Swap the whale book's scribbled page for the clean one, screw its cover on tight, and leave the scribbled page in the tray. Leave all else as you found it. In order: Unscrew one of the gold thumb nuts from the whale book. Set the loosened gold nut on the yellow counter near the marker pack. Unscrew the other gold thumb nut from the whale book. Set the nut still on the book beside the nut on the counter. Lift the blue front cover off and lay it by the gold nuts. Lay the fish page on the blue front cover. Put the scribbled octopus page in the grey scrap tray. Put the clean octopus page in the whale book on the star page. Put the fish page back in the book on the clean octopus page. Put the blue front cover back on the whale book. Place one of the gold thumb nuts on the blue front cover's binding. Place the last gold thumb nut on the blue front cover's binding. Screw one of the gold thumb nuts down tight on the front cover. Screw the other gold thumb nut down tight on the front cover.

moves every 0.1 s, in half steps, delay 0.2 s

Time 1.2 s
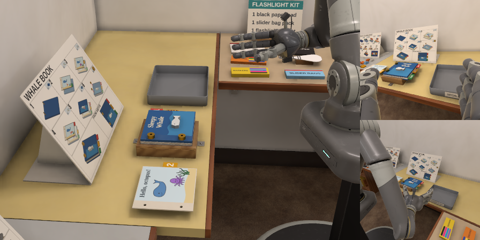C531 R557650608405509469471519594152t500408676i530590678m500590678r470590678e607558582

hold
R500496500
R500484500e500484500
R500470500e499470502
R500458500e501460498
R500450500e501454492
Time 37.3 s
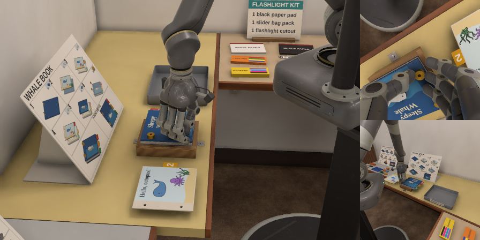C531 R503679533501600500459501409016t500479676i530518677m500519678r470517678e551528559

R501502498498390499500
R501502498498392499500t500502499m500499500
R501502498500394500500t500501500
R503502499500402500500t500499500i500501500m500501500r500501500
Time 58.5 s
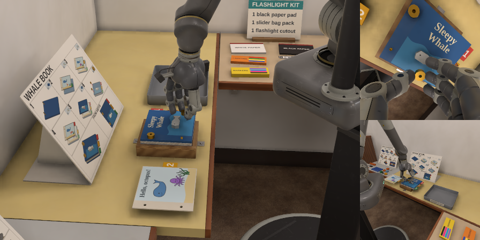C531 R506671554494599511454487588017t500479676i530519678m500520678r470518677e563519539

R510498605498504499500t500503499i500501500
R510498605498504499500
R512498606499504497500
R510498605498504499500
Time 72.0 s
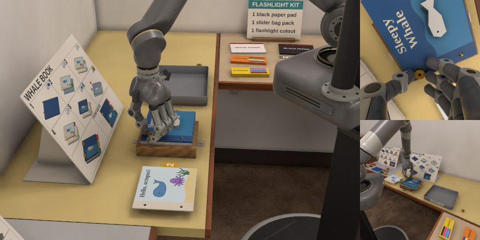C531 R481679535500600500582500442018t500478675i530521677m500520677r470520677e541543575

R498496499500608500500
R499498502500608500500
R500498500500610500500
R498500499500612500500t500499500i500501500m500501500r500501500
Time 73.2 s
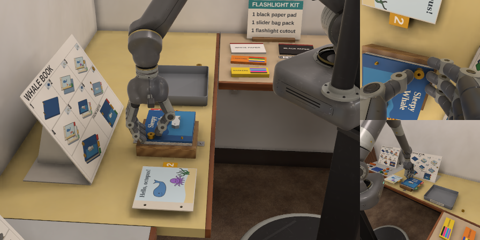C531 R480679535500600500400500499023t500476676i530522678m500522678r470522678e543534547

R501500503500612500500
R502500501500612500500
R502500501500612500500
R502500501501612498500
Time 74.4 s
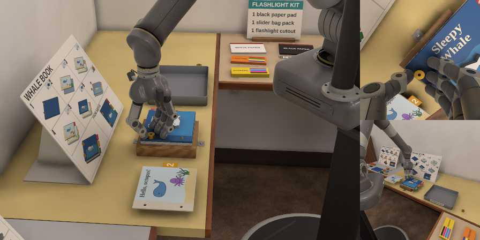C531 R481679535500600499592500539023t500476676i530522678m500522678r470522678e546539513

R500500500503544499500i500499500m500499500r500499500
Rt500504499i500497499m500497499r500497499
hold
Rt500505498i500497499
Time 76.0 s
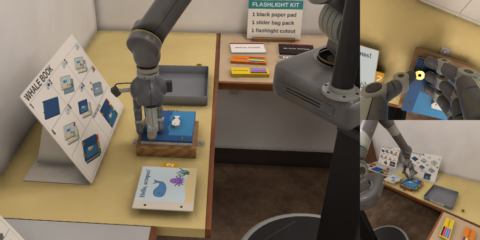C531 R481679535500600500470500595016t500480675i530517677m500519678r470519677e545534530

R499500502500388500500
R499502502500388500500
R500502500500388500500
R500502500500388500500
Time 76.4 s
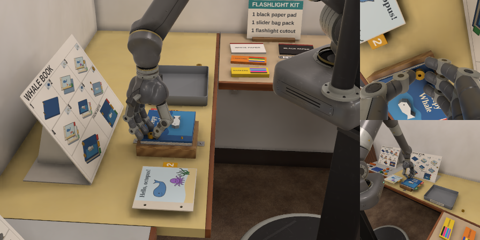C531 R481679535500600500407500538015t500480675i530517677m500519678r470519677e544534540

R500502500500388500500
R498502499500388500500
R498502499500386500500
R498502499500386500500
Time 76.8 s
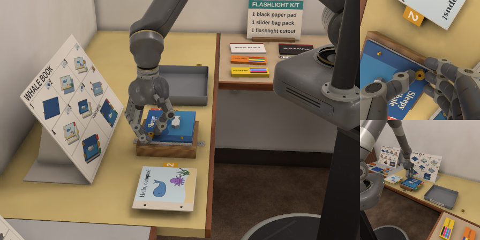C531 R481679535500600500412500453015t500480675i530517677m500519677r470519677e543534549

R501502498498388499500
R501502498498388499500
R501502498500388500500
R501502498500390500500
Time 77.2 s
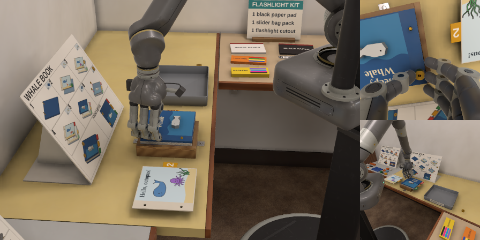C531 R481679535500600500480500402016t500480675i530517677m500519677r470519677e542536559

R501502498500392500500t500502500m500499500
R501502498500394500500t500501500m500499500
R501502498500408500500t500499500i500501500m500501500r500501500
R501502498500448500500t500498500i500502500m500502500r500502500
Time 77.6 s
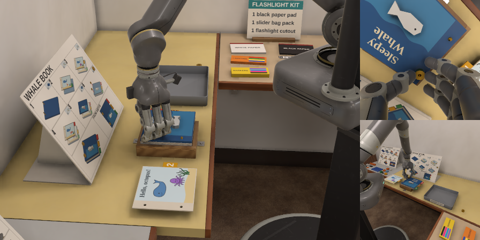C531 R481679535500600500561500421016t500480675i530517677m500519678r470519677e542539567

hold
Ri500502500r500501500
hold
hold
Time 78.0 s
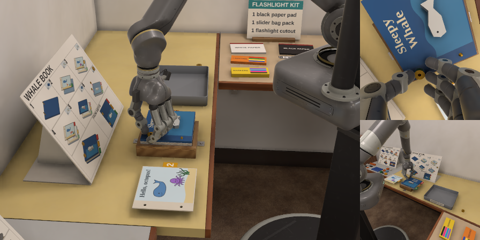C531 R481679535499600500584501445020t500478675i530519677m500521678r470520677e542540571

R503498499500546500500
R501498498500592500500t500500499
R500498500498608499500
R500498500498608499500
R500498500501608498500
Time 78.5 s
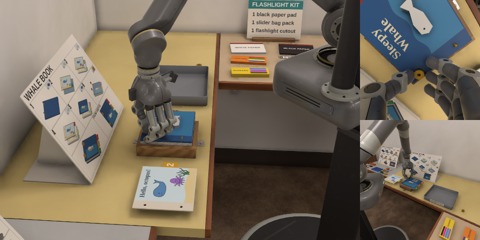C531 R481679534499600500560501420020t500477675i530520677m500521678r470520677e542539568

R498498499501608498500e501488454
R497500501500610500500t500499501i500502500r500501500
R499500502500610500500
R501500503500612500500
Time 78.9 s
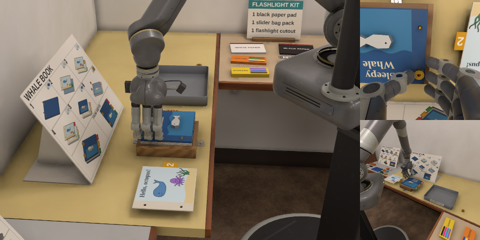C531 R481678534500600500479500402020t500478674i530520677m500521678r470520677e542536559

R499500502500614500500m500501500
R500500500500612500500t500499501i500501501r500501501
R500498500500612500500
R502498501500612500500t500499500
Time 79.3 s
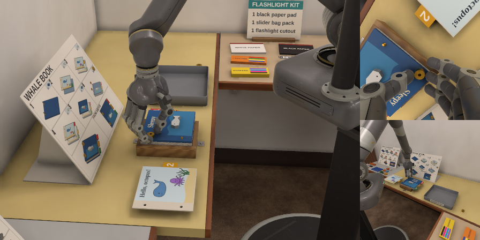C531 R481679535500600499407500463022t500476675i530521677m500521678r470521677e543534549

R501500503500612500500
R501500503500612500500
R500500500501612498500
R502500501501612498500
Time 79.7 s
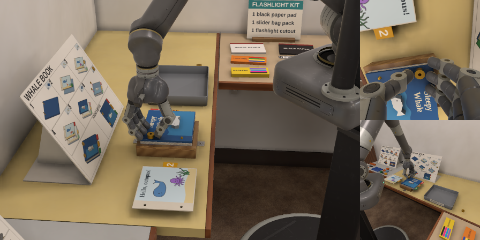C531 R481678535500600499407500538023t500475676i530522678m500522678r470522678e544533542

R502500501502612501500
R502500501502614501500
R502500501500612500500
R500500500500612500500
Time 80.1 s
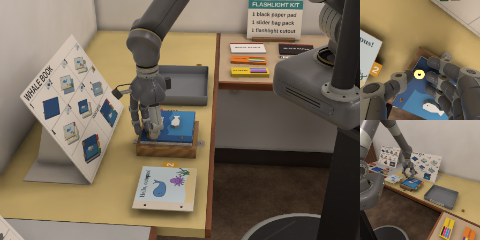C531 R481678535500600500481500598023t500475676i530522678m500522678r470522678e545534529

R503500499500612500500
R503502499500612500500
R501504498500612500500t500501500i500498500m500499500r500498500
R501502498503612499500t500504500i500495500m500496500r500495500
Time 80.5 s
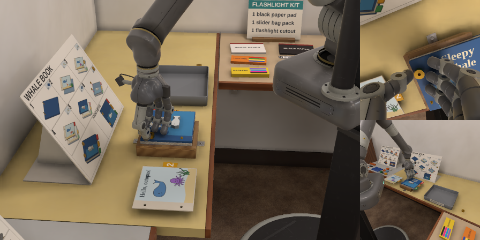C531 R481678535500600499555500584023t500475676i530522678m500522678r470522678e546536522

R501500498503612499500r500496500
R500500500500578500500t500500501i500499500m500501500r500500499
R501500503500530500500t500502499i500500499m500501500r500500499
Rt500503498i500499499m500500499
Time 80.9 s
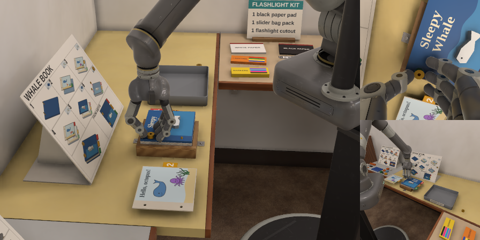C531 R481679535500600500599500511019t500477676i530519678m500519678r470519678e547540510

Ri500499499r500499500
Rt500504499i500498500m500498500r500498500
R500500500500498500500
R500500500500464500500
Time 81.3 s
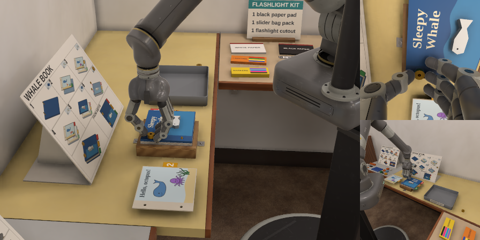C531 R481679535500600500600500498018t500478675i530518677m500520677r470519677e547541508

R502502501500418500500m500498500
R501500503500394500500t500503499r500499500
R502500501500386500500
R502500501500386500500i500499499
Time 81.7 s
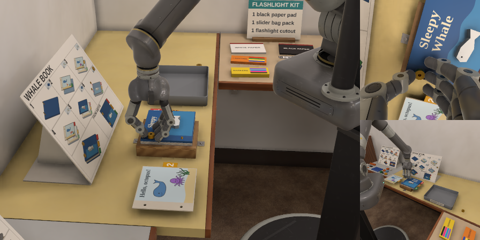C531 R481679535500600500596500528016t500479675i530517678m500519678r470517677e546539512

R502500501498388499500i500499500
R500500500498388499500m500498499
R499500502500386500500
R499500502500386500500
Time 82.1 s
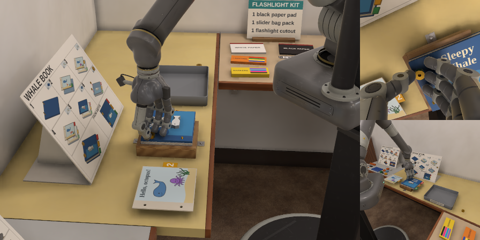C531 R481679535500600500529500596016t500479675i530516677m500519678r470516677e545535526

R499500502500388500500
R499500502500388500500
R499502502500388500500
R499502502500388500500
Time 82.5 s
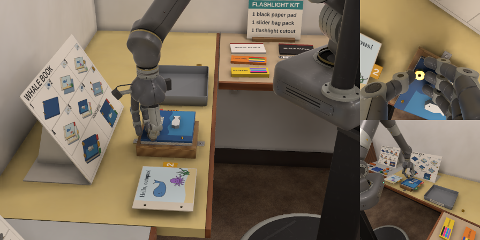C531 R481679535500600500454500589016t500479675i530516678m500519678r470516677e544534534

R500500500500388500500
R498500499500388500500
R498502499498388499500
R500502500498388499500
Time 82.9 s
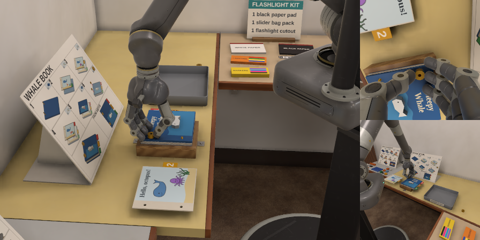C531 R481679535500600500402500521016t500479675i530516678m500519678r470516677e543534544

R500500500500386500500
R500502500500388500500
R500502500500388500500
R501502498500388500500
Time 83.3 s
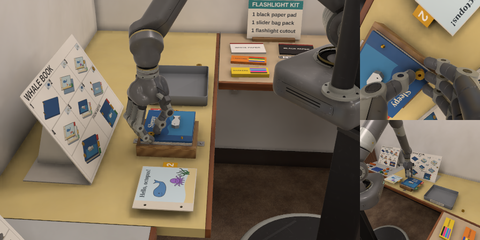C531 R481679535500600500422500438016t500479675i530516678m500519678r470516677e543535553

R501502498500392500500
R501502498500394500500e498510530
R501502498500392500500
R501502498500394500500t500501500m500499500
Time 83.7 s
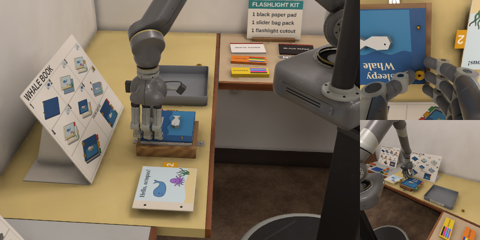C531 R481679535500600500496500400016t500479675i530516678m500519678r470516677e542537562

R501502498498396499500t500499500m500499500
R501502498498412499500t500498500i500502500m500502500r500502500
R503502499500454500500t500497500i500503500m500503500r500503500
Rt500498500
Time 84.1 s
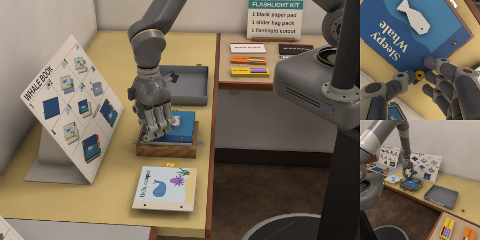C531 R481679535500600500576500435017t500479675i530516678m500519678r470516677e542540571

Rm500501500
R500500500
R500500500500518500500
R500498500500560500500
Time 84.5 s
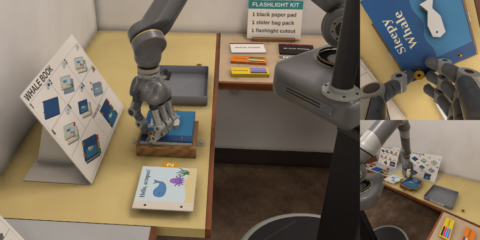C531 R481679535500600500584500445022t500476675i530518678m500522678r470519677e542540571

R501496498500594500500
R500496500500606500500
R498498499500608500500i500503500r500502500
R497498501500608500500
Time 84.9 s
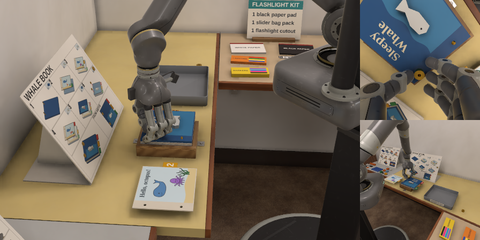C531 R481679534500600500554500416022t500476675i530519678m500522678r470519677e542539567

R500500500500608500500i500503500
R500500500500610500500m500501500r500502500
R499498502500612500500t500499501r500502501
R499498502500612500500
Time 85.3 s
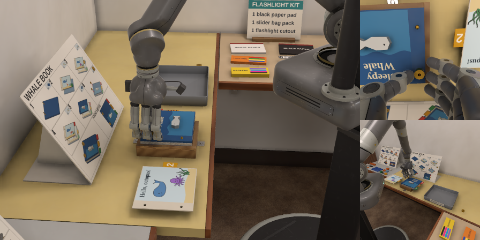C531 R481678534500600500474500404022t500476675i530521678m500522678r470521677e542536560

R500500500500612500500
R500500500500612500500
R499500502500612500500e503494453
R501500503500612500500
